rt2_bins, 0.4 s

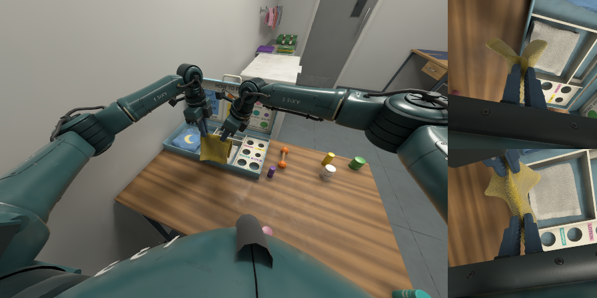R 536 71 190, 9 39 -91, 97 -24 -1, 7. L 552 149 190, -3 -13 -99, 97 -25 0, 8. Base. Head 8 45. Camera 110 11 556, 70 10 -71, 14 -99 0

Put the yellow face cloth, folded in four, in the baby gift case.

0 132 132 125 127 127 128 243 132 132 125 128 128 128 243 128 128 128 128 128
